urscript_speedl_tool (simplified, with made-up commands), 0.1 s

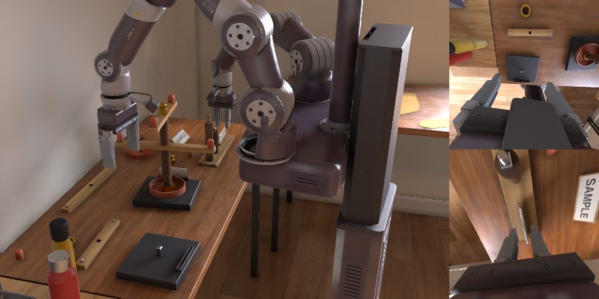R -13 775 1847, 0 100 1, -97 0 26, 28. L -249 558 1146, 0 100 0, 40 0 92, 94. Base. Camera 856, 0 43 90, 100 1 0

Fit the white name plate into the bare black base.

right: speedl(in_tool([0.003, 0.008, 0.076, 0.00, 0.00, 0.00]), a=5)
right: rq_move(178)
left: speedl(in_tool([0.001, 0.007, 0.006, 0.00, 0.00, 0.00]), a=5)
left: rq_move(0)
set_base([0.000, 0.000, 0.00])
